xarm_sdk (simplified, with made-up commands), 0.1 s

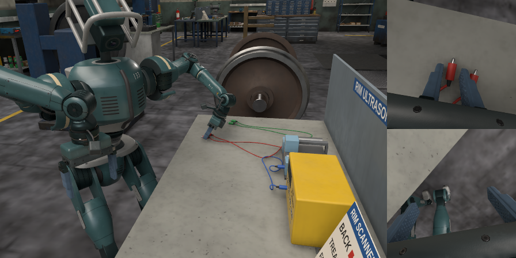R 388 -284 203, 0 0 -100, 0 -100 0, 110. L 101 449 18, -42 -24 -88, -51 86 1, 27. Base. Camera 1073 -591 633, -66 65 -38, 71 71 -2
right.set_servo_cartesian([387.8, -283.8, 202.7, -180.0, 0.0, 0.0])
right.set_gripper_position(850)
left.set_servo_cartesian([101.0, 448.5, 17.5, 179.6, -28.6, -149.2])
left.set_gripper_position(206)
base.move(0.0, 0.0, 0.0)

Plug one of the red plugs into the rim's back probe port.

right.set_servo_cartesian([387.9, -283.8, 202.7, -180.0, 0.0, 0.0])
left.set_servo_cartesian([101.1, 448.4, 14.2, 179.6, -28.5, -149.2])
